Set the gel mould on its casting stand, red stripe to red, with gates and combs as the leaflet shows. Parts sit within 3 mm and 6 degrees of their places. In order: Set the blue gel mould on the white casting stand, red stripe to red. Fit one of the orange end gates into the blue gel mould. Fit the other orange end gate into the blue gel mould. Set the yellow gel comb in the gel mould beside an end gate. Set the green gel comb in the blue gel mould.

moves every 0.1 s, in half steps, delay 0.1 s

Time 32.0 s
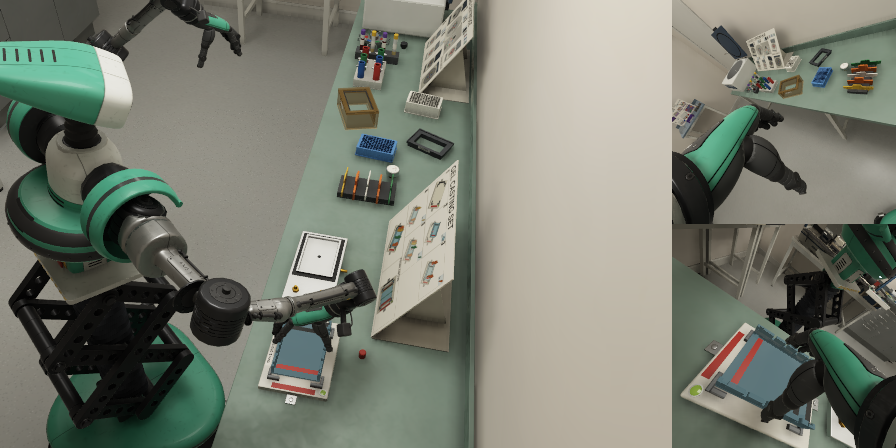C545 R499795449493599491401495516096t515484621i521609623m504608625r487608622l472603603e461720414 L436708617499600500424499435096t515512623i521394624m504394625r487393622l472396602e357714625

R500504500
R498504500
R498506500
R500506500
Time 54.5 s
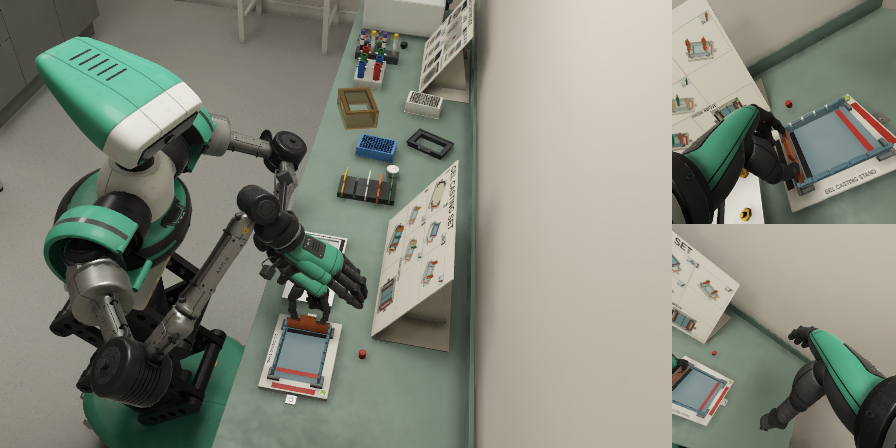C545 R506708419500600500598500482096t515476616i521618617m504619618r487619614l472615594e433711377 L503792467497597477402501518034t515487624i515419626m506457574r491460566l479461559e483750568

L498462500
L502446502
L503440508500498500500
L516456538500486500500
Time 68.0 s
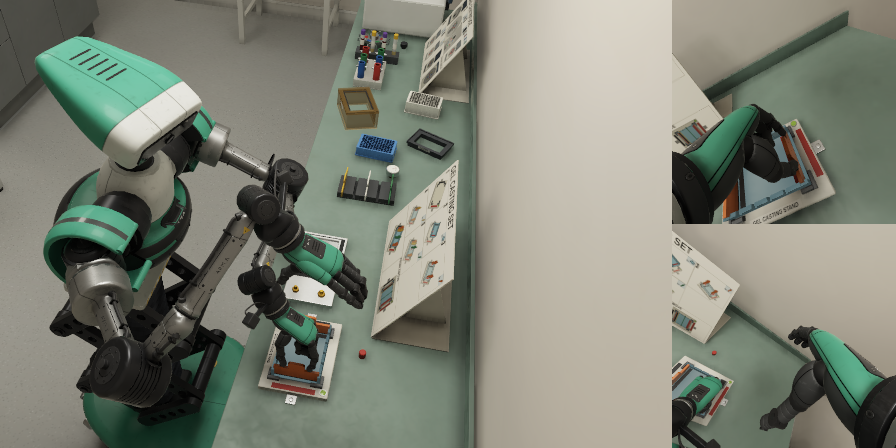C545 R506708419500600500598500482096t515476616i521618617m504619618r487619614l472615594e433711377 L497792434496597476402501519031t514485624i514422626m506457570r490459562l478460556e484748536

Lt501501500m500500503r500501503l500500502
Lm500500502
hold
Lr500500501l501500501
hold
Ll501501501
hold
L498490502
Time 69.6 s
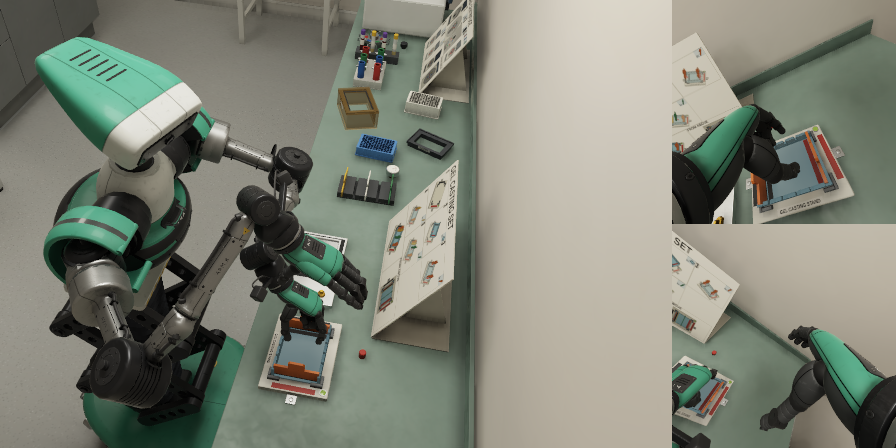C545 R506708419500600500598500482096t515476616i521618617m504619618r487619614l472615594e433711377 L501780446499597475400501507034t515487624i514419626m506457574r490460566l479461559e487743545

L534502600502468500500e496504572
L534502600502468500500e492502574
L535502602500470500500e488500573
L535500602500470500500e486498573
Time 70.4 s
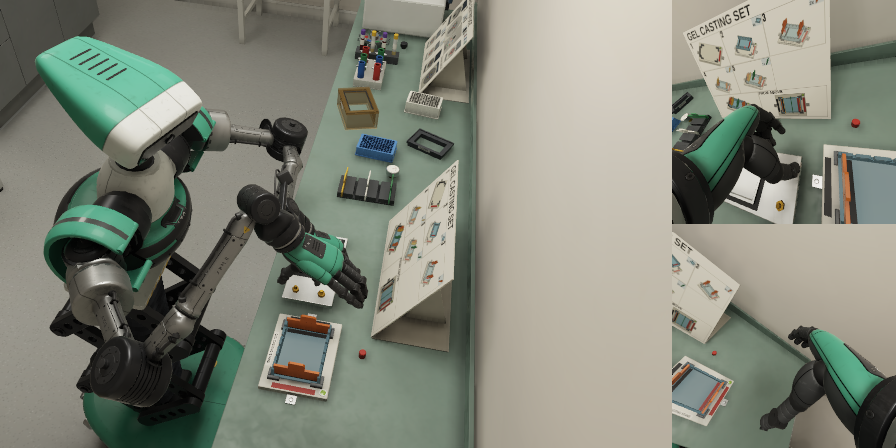C545 R506708419500600500598500482096t515476616i521618617m504619618r487619614l472615594e433711377 L516780490510597476408500462034t515487624i514419626m506457574r490460566l479461559e483743577

L523500603502468500500e469490565
L519500605502468500500e465486561
L517500604500468500500e461486562
L513500604500468500500e460484558
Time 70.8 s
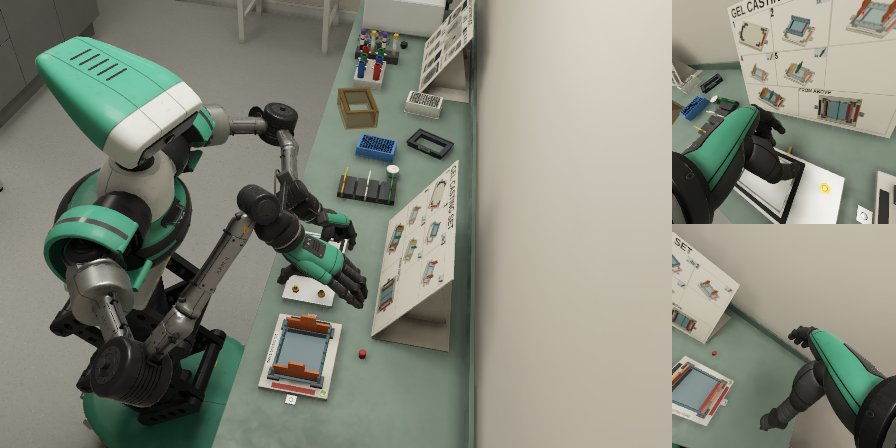C545 R506708419500600500598500482096t515476616i521618617m504619618r487619614l472615594e433711377 L521780513515597480419500441034t515487624i514419626m506457574r490460566l479461559e475741591

L509502606502470500500e456482558
L507500605502470500500e454478553
L505500605500470500500
L503500607500468500500
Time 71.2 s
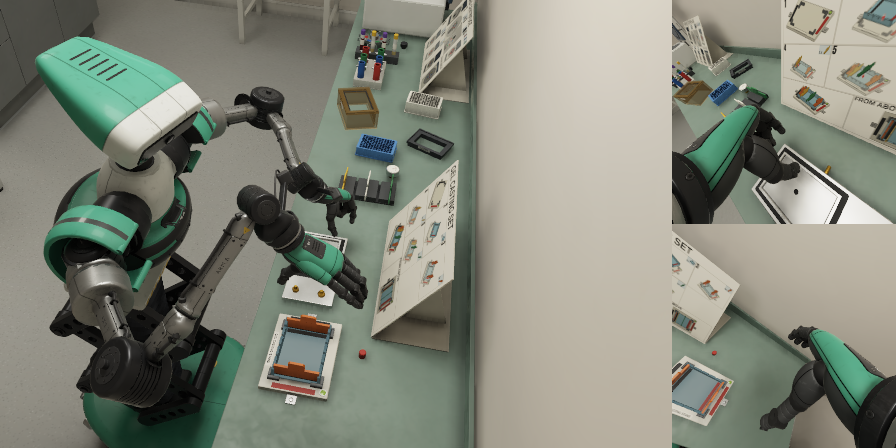C545 R506708419500600500598500482096t515476616i521618617m504619618r487619614l472615594e433711377 L523780536520597483435500424034t515487624i514419626m506457574r490460566l479461559e466737604

L503500607500468500500
L503500605500470500500
L503500605500470502500
L503498605502468502500
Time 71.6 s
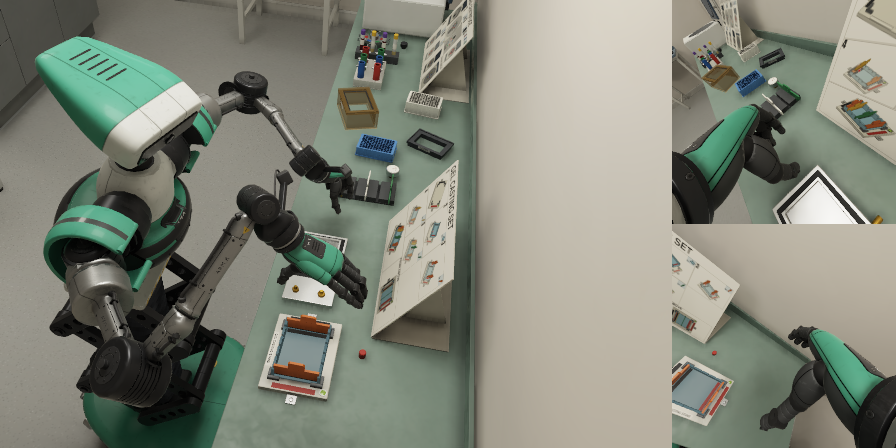C545 R506708419500600500598500482096t515476616i521618617m504619618r487619614l472615594e433711377 L524780560523596488454500411034t515487624i514419626m506457574r490460566l479461559e454732614

L503500605502470500500
L503504605500472500500
L505512599500476500500
L508524591500484500500
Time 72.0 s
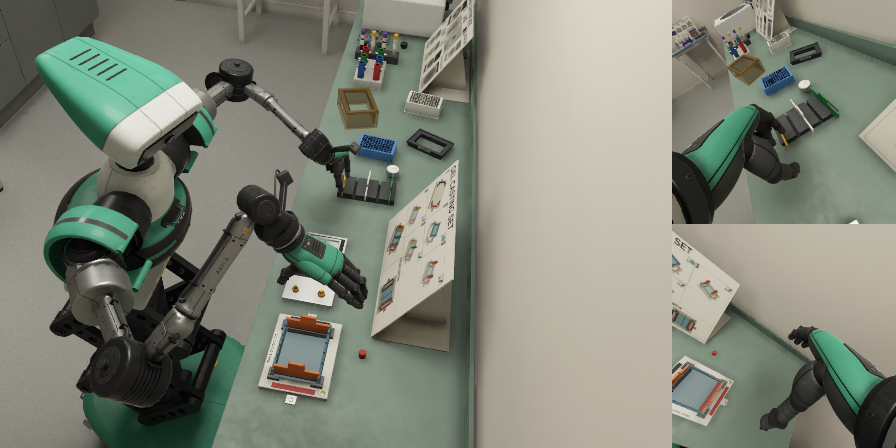C545 R506708419500600500598500482096t515476616i521618617m504619618r487619614l472615594e433711377 L524780583525597493475500403034t515487624i514419626m506457574r490460566l479461559e444726619

L511536582500492500500
L511538568
L509530549
L505518529
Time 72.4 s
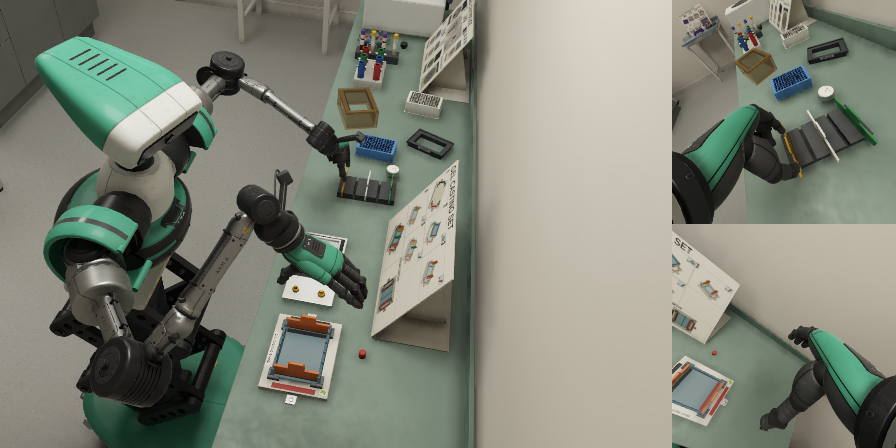C545 R506708419500600500598500482096t515476616i521618617m504619618r487619614l472615594e433711377 L526787601525597495482499402034t515487624i514419626m506457574r490460566l479461559e438723621

L501508512
hold
hold
hold
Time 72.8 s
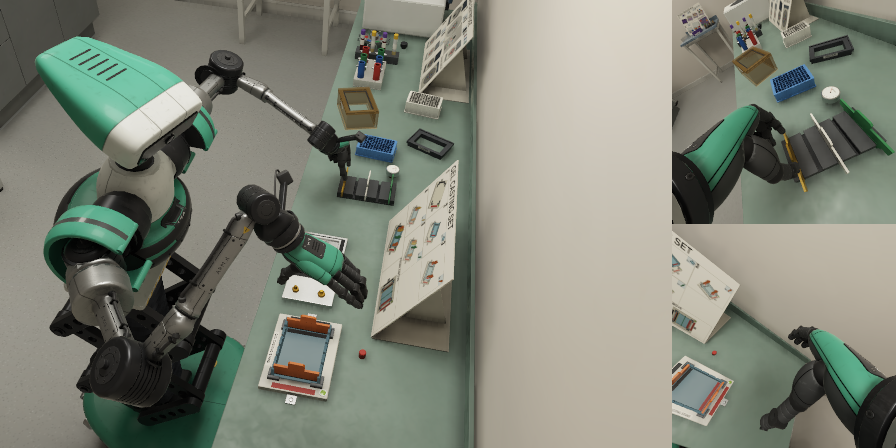C545 R506708419500600500598500482096t515476616i521618617m504619618r487619614l472615594e433711377 L527790605525597495482500402034t515487624i514419626m506457574r490460566l479461559e437723621

L498502500
L496506498
L496510498
L496510498
L496510500
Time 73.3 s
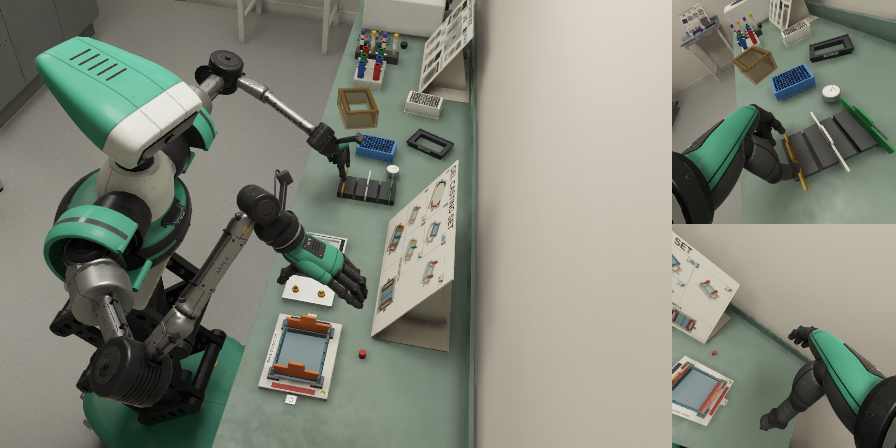C545 R506708419500600500598500482096t515476616i521618617m504619618r487619614l472615594e433711377 L526791604525597495482500402034t515487624i514419626m506457574r490460566l479461559e438723621

L498510500
L500510500
L500510500t500498500i501502500
L500510500t500497500i501503500
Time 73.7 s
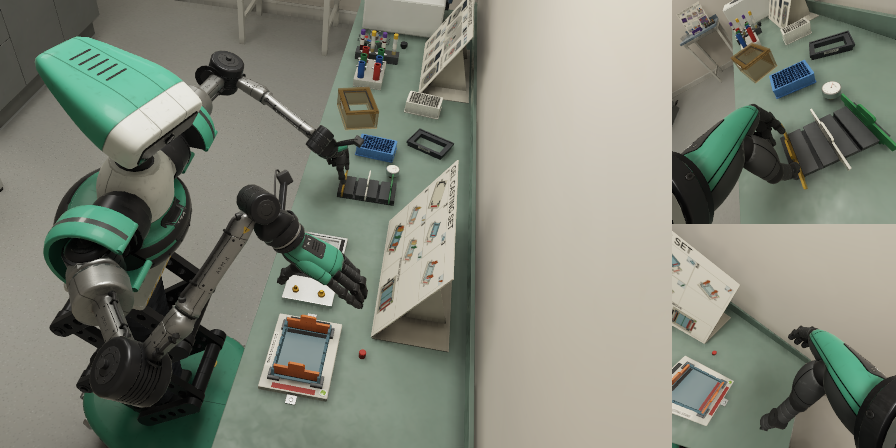C545 R506708419500600500598500482096t515476616i521618617m504619618r487619614l472615594e433711377 L526793604525597495482500402034t515487624i514419626m506457574r490460566l479461559e438723621

L500510500t500495500i501505500m500500498r500499498l500500498
L498506500t499500500i500501500m500500501r500499500l500500501
Lt500496499i500505499m500500499r500500499l500500499
Lt500499500i499500500m500500501r500500501l500500501
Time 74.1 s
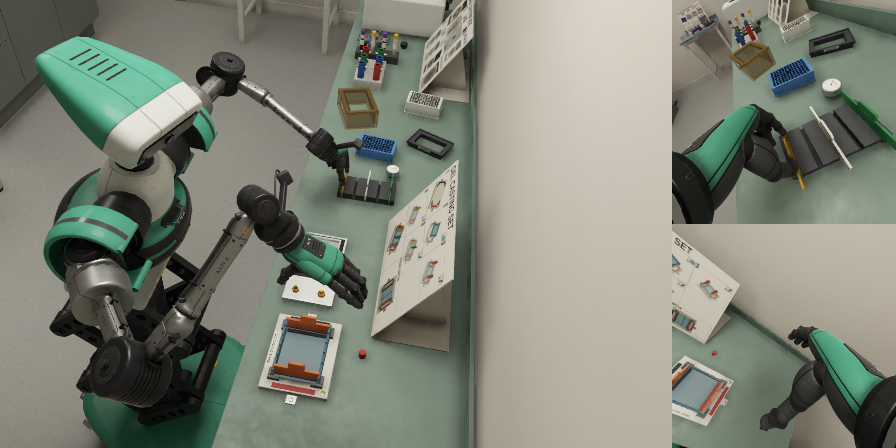C545 R506708419500600500598500482096t515476616i521618617m504619618r487619614l472615594e433711377 L526795604525597495482500402029t515484624i515423626m506457573r490460565l479461559e438724621

Li500502500
Lt500495500i500504500
Lt500496500i500505500
Lt500496500i500505500
Lt500500501i500502500
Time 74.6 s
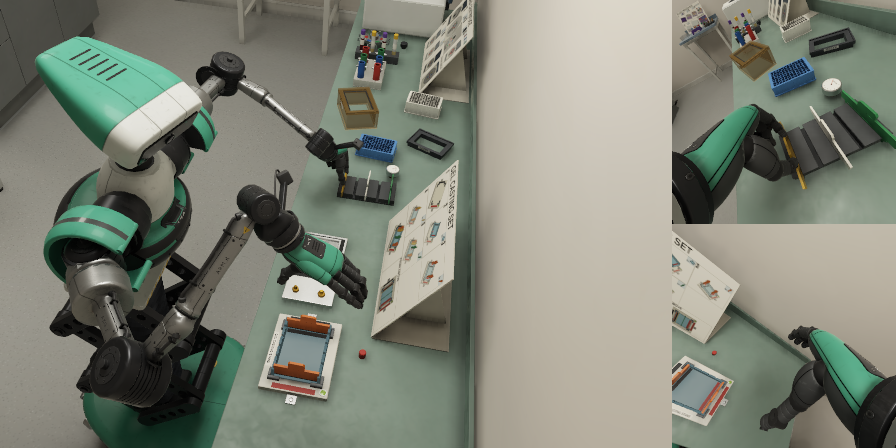C545 R506708419500600500598500482096t515476616i521618617m504619618r487619614l472615594e433711377 L526795604525597495482500402022t515479624i515428625m506457574r490460566l479461559e438724621

Lt500497499i500504499m500500499r500500499l500500499
Lt500496499m500500497r500500497l500500498
Lt500494499i500505499l501500497
Lm500500497r500500497
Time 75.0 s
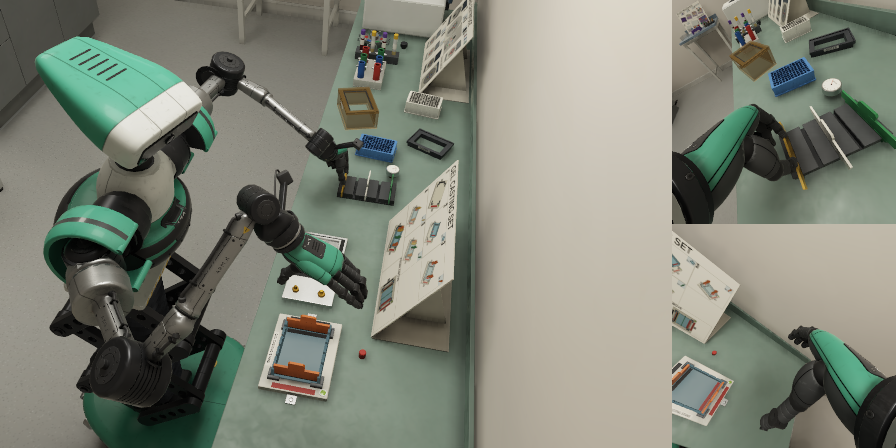C545 R506708419500600500598500482096t515476616i521618617m504619618r487619614l472615594e433711377 L526795604525597495482500402021t515479624i515429625m507457572r490460564l478461558e438724621

Lm500500497l500499498
Lr500499498
L500498500
L500482496
L499462490
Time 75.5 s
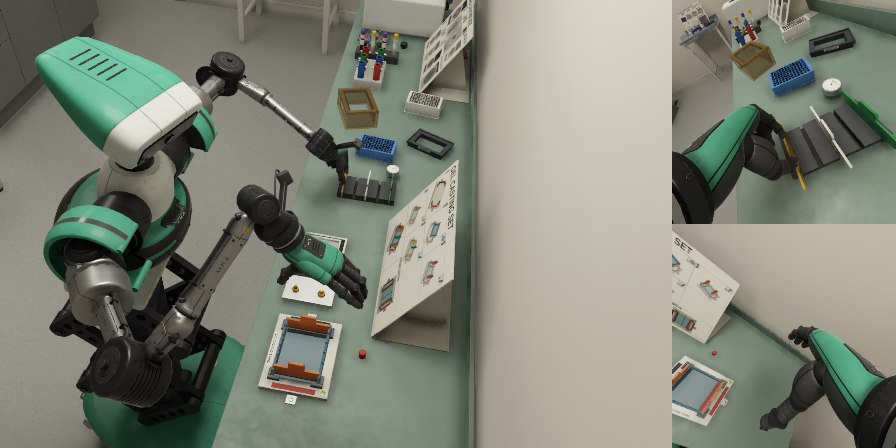C545 R506708419500600500598500482096t515476616i521618616m504619618r487619614l472615594e433711377 L526795604525597495482500402021t515479624i515429625m507457569r490459561l478460556e438724621

L496440479
L493426467
L491424449500504500500
L494430429500510500500
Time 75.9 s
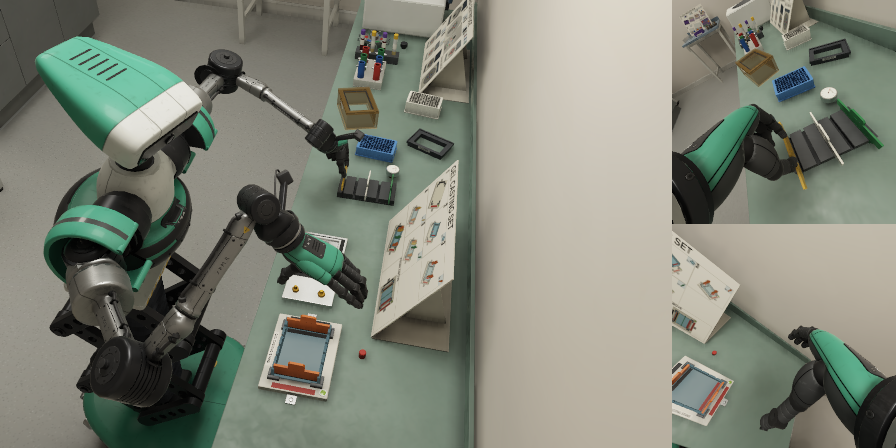C545 R506708419500600500598500482096t515476616i521618617m504619618r487619614l472615594e433711377 L525783600526597495482500402021t515479624i515429625m507457569r490459561l478460555e437722621

L497454411500522500500
L501480400500532500500
L501494394500536500500e540518484
L501496394500536500500
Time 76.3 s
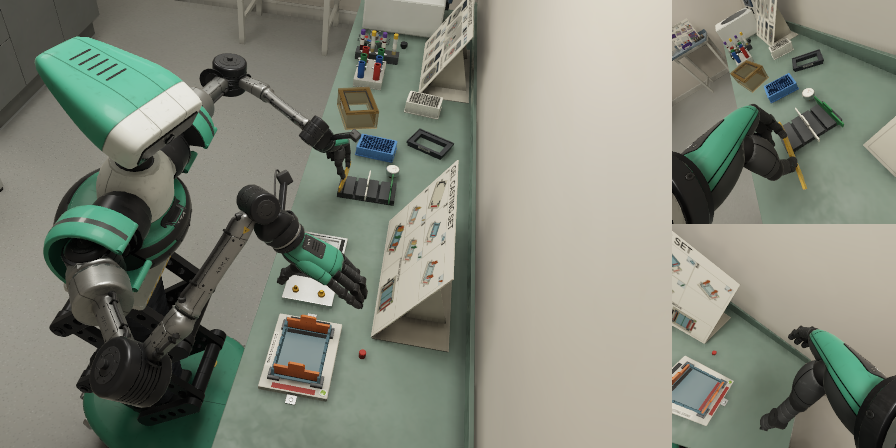C545 R506708419500600500598500482096t515476616i521618617m504619618r487619614l472615594e433711377 L525773581525597492468500405021t515479624i515429625m507457569r490459561l478460555e442724620

L501496394500536500500
L500500391500536500500
L500498391500538500500
L497498393498538500500e548520467
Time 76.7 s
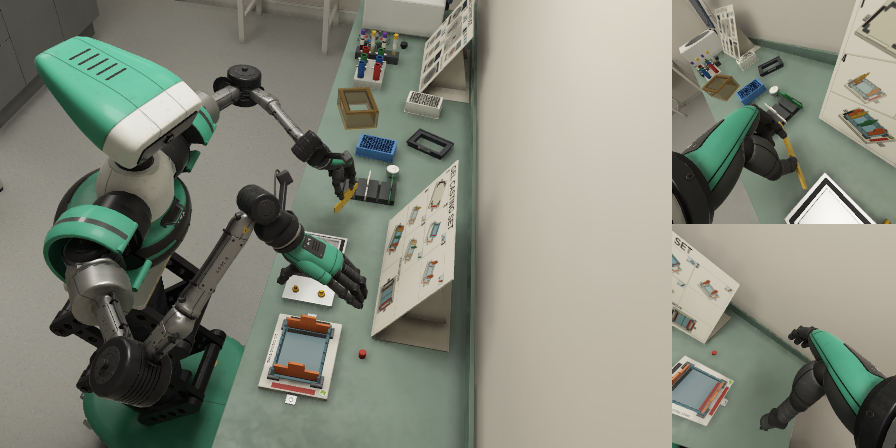C545 R506708419500600500598500482096t515476616i521618617m504619618r487619614l472615594e433711377 L525773558521597486444500417021t515479624i515429625m507457569r490459561l478460555e453730614

L493496395498536500500e548516465
L489496394500536500500e549518459
L485496394500538500500e545522459
L483496394498538500500e543518454
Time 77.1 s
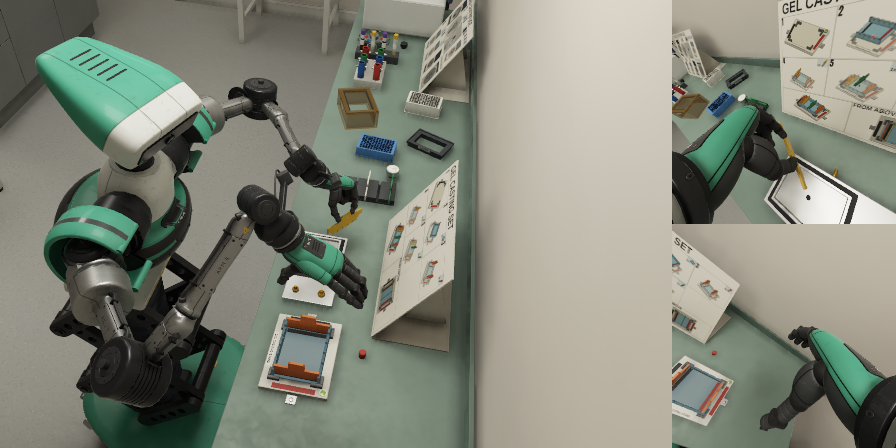C545 R506708419500600500598500482096t515476616i521618617m504619618r487619614l472615594e433711377 L524773534516597481423500436021t515479624i515429625m507457569r490459561l478460555e464734606

L477498395498538500500e541516452
L475496397498538498500e540514450
L471496398500538498500e538514446
L467498398500536500500e536512444
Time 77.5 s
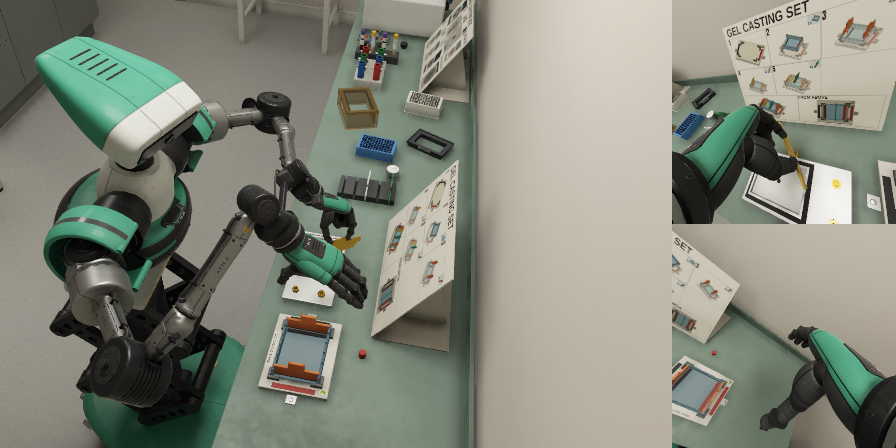C545 R506708419500600500598500482096t515476616i521618617m504619618r487619614l472615594e433711377 L519772511510597476408500460021t515479624i515429625m507457569r490459561l478460555e473738595

L463496397498536500500e534508441
L462498399498536500500
L462498399500536500500
L462496399500538500500
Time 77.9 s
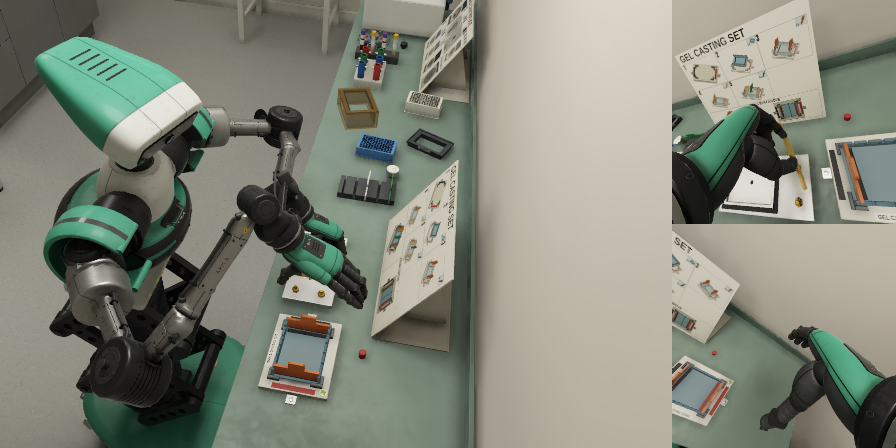C545 R506709419500600500598500482096t515476616i521618617m504619618r487619614l472615594e433712377 L512772489503597475401500487021t515479624i515429625m507457569r490459561l478460555e481740582

L464504404498536500500e521504436
L467514410498532500500e514504441
L477536437498522500500e504516458
L488556464498510500500e496526481
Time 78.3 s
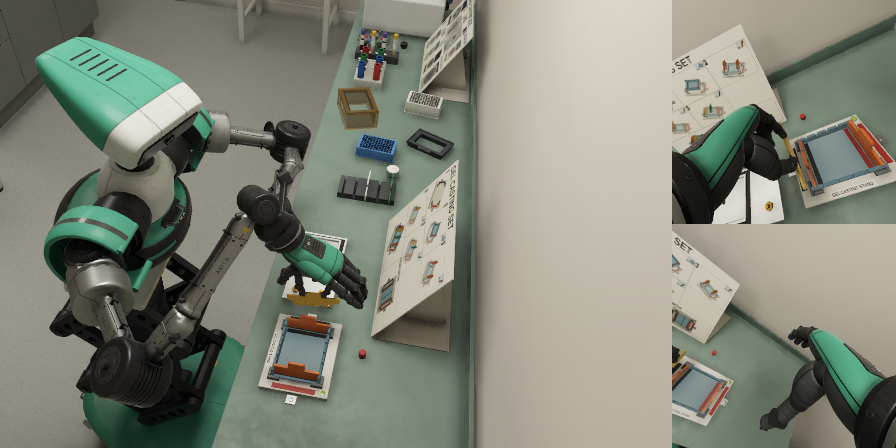C545 R506708419500600500598500482096t515476616i521618617m504619618r487619614l472615594e433711377 L504773468497597475401500513021t515479624i515429625m507457569r490459561l478460555e486742567

L496560485e492528495
L498546496e492520499
L498526500500500500500
L500508500
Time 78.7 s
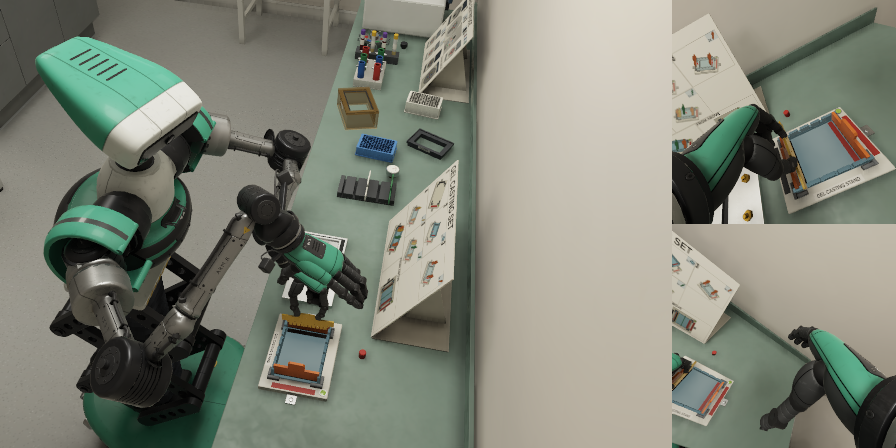C545 R506708419500600500598500482096t515476616i521618617m504619618r487619614l472615594e433711377 L502784463495597475402500518021t515479624i515429625m507457569r490459561l478460555e485746564

L500500500
hold
hold
L500502500500502504500
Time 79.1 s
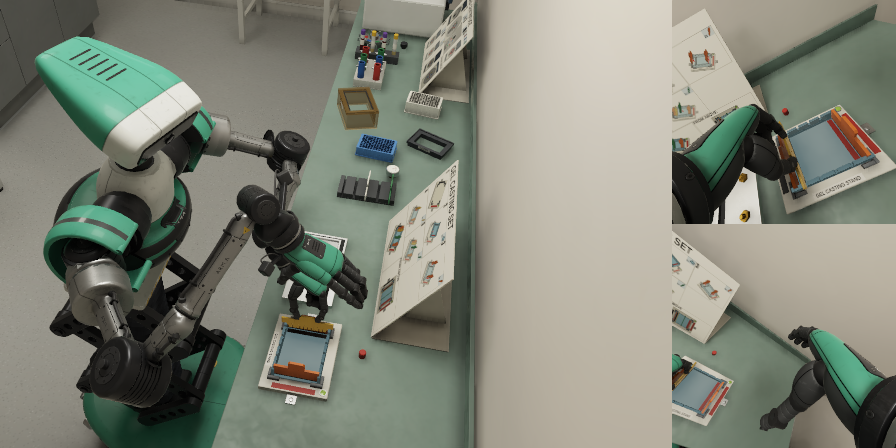C545 R506708419500600500598500482096t515476616i521618617m504619618r487619614l472615594e433711377 L502786462495597475402500518021t515479624i515429625m507457569r490459561l478460555e485747564

L500506500499502506500
L500508500500502504500
L500508500
L500508500
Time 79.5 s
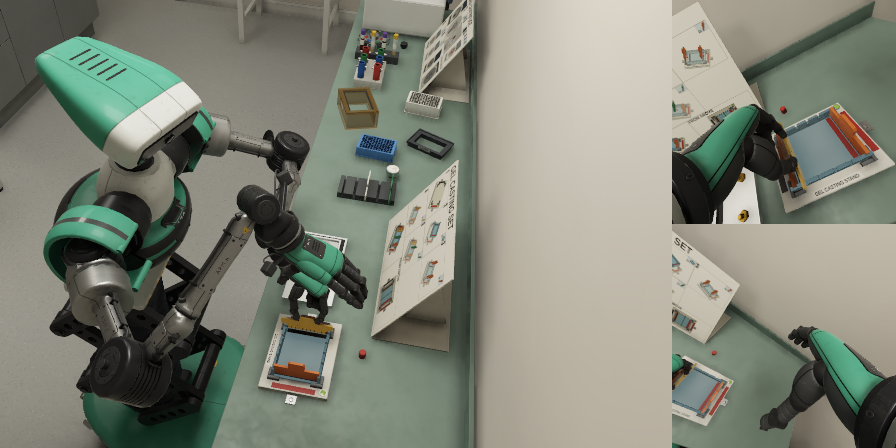C545 R506708419500600500598500482096t515476616i521618617m504619618r487619614l472615594e433711377 L502787462492596475402497519021t515479624i515429625m507457569r490459561l478460555e485747565

L500508500
L500508500
L500506500
L500506500t499495499
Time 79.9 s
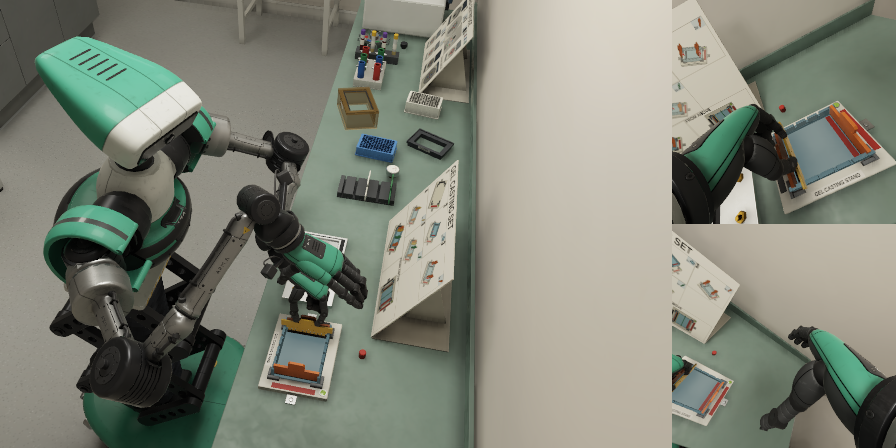C545 R506708419500600500598500482096t515476616i521618617m504619618r487619614l472615594e433711377 L502789462492596475402497520021t515479624i515429625m507457569r490459561l478460555e484748565

L500506500
L500504500
L500504500
L500506502
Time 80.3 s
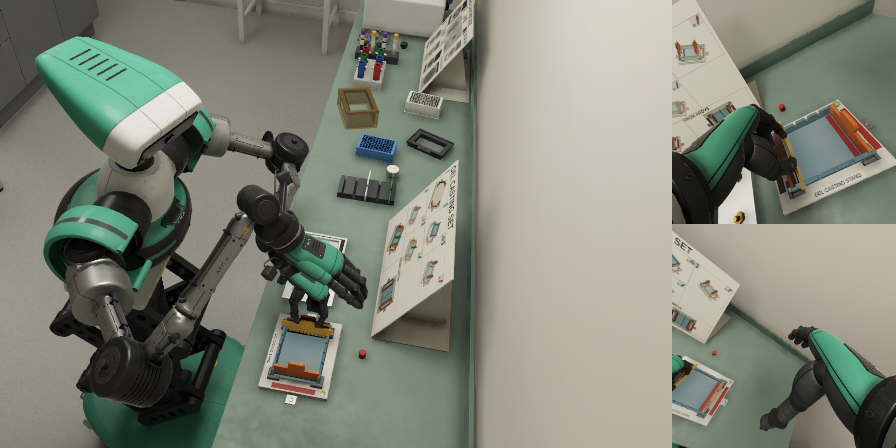C545 R506708419500600500598500482096t515476616i521618617m504619618r487619614l472615594e433711377 L502790462492596475402497519021t514478624i515429625m507457569r490459561l478460555e484749565

L500508502
L500510500
L500510500
L500500500
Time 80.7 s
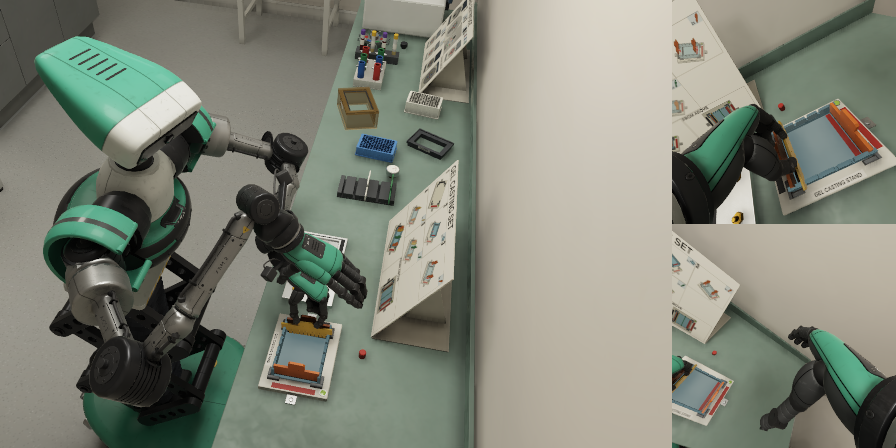C545 R506708419500600500598500482096t515476616i521618617m504619618r487619614l472615594e433711377 L502791462492596474402498520020t514479624i515431625m507457568r490459561l478460555e484749565

hold
hold
L500500500
hold
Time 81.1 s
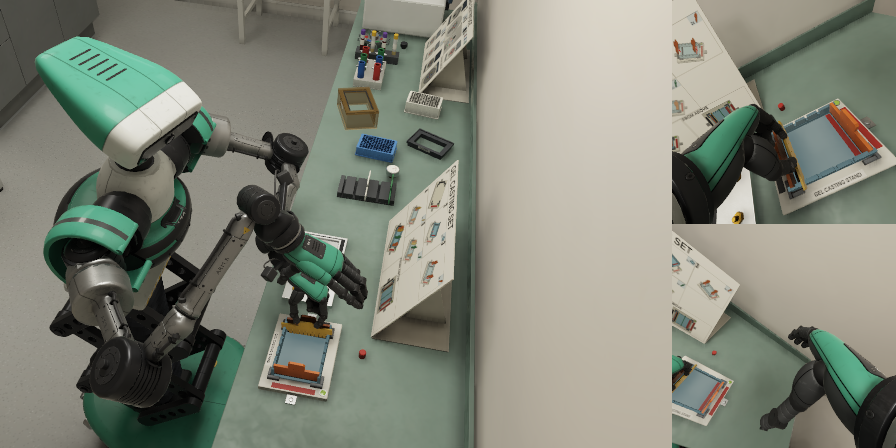C545 R506708419500600500598500482096t515476616i521618616m504619618r487619614l472615594e433711377 L502791462492596475402497519020t514478624i515431625m507457568r490459561l478460555e484749565

hold
L500490500
L500480500
L500482500t502496500
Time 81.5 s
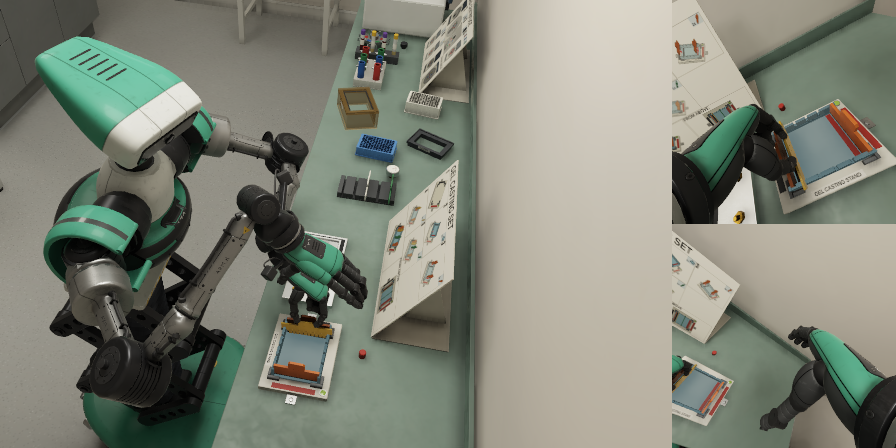C545 R506708419500600500598500482096t515476616i521618617m504619618r487619614l472615594e433711377 L502790462492596475402497519017t514476624i515432625m507457568r490459561l478460555e484749565

Lt501498500i500502500l501500499
Li500502500
Lt500502501i500498501m500500506r500501505l500501504
Lt500498500i500502500m500500505r500501504l500501504
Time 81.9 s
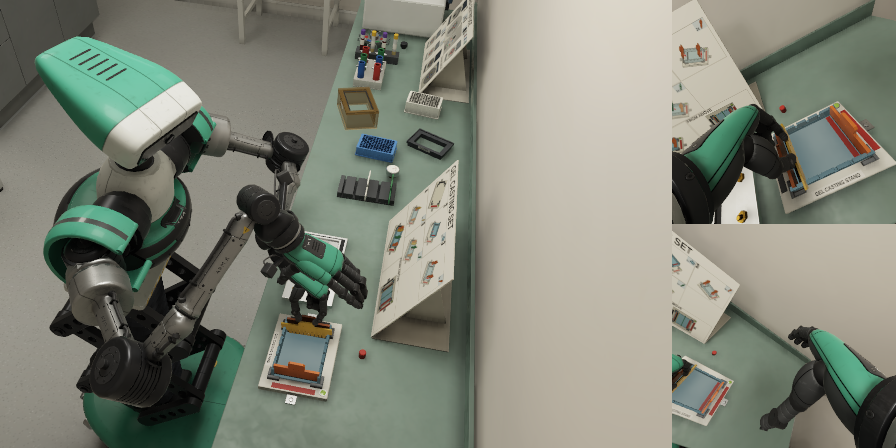C545 R506708419500600500598500482096t515476616i521618617m504619618r487619614l472615594e433711377 L502788462492596475402497519013t515473624i515434625m507457569r490459561l479460555e484748565

Lt500499500i500500501m500499504r500501504l500501504
Lt500496499i500504499m500499500r500500501l500500501
Lt500500501i500499500m499500501r500500501
Lt500501501
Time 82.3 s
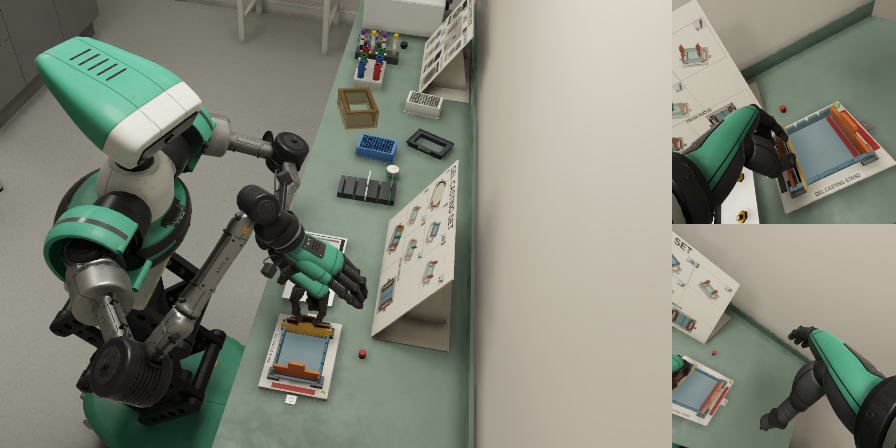C545 R506708419500600500598500482096t515476616i521618617m504619618r487619614l472615594e433711377 L502788462492596475402497519011t515472624i515435625m507456573r490460566l479461559e484748565

Lm500500501
hold
hold
hold
hold
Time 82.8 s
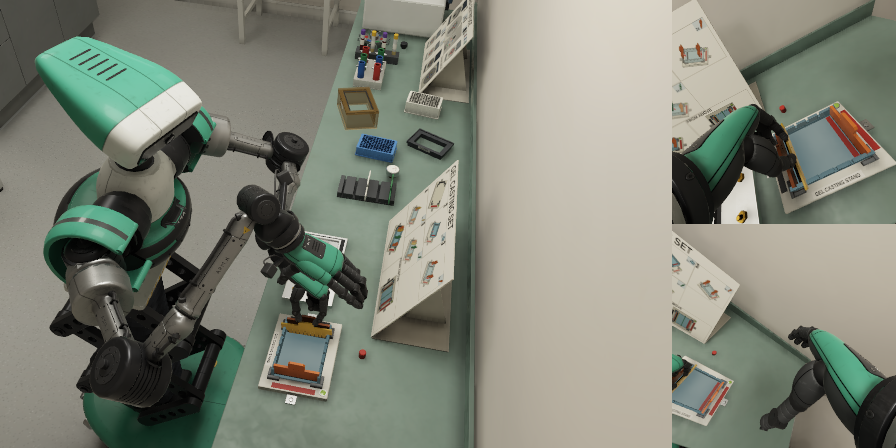C545 R506708419500600500598500482096t515476616i521618617m504619618r487619614l472615594e433711377 L502788462492596475402497519013t515473625i515433625m506456574r490460566l478461559e484748565

hold
Lt500505500i500495500
Lt500511500i500489500
Lt500513500i500487500
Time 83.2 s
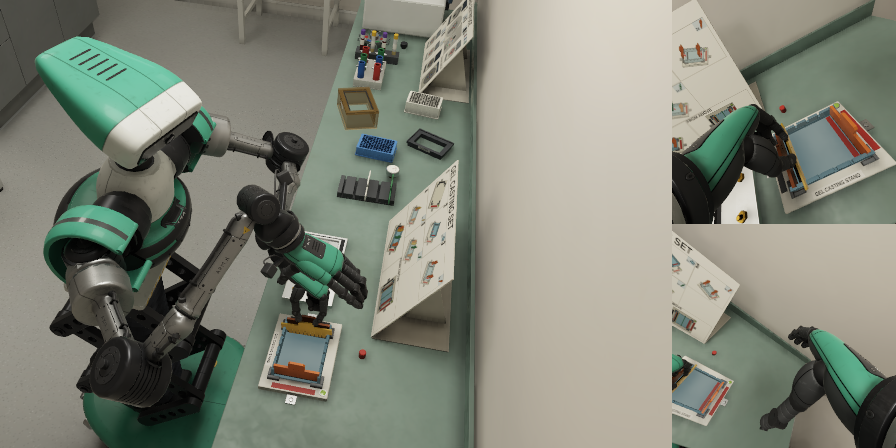C545 R506708419500600500598500482096t515476616i521618617m504619618r487619614l472615594e433711377 L502788462492596475402497519015t515474625i515432625m507456574r490460566l478461559e484748565

hold
hold
hold
hold
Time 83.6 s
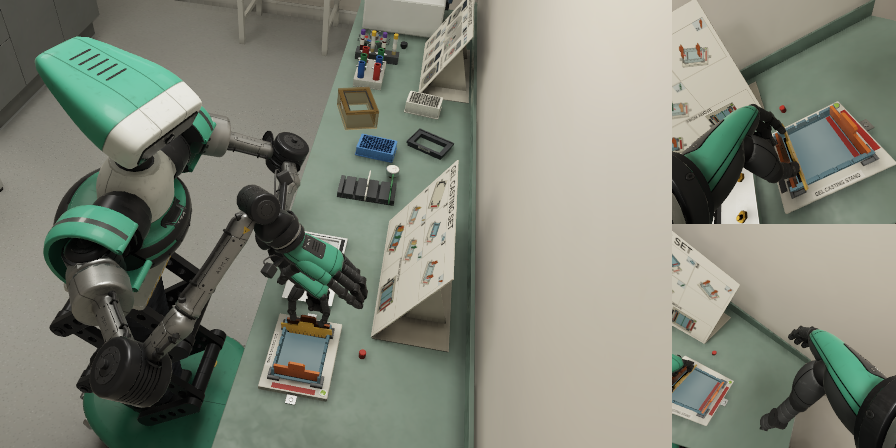C545 R506708419500600500598500482096t515476616i521618617m504619618r487619614l472615594e433711377 L502788462492596475402497519034t515487625i515419625m506456574r490460566l478461559e484748565

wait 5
L500498500
hold
hold
hold
L498500500500500498500
L496500500499500494500
L496500502499500490500
L496500502499500490500
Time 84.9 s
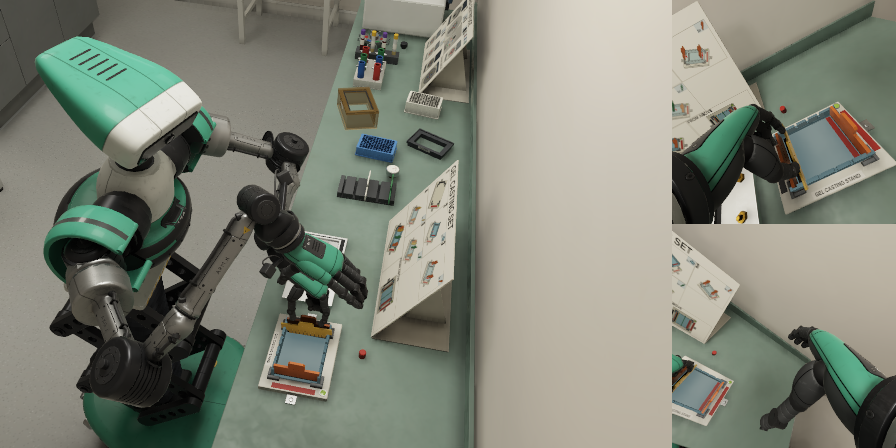C545 R506708419500600500598500482096t515476616i521618617m504619618r487619614l472615594e433711377 L502788462494596474402499519034t515487625i515419625m506456574r490460566l478461559e484749565

L494500499499502490500
L496500500499502490500
L496498500499500492500
hold
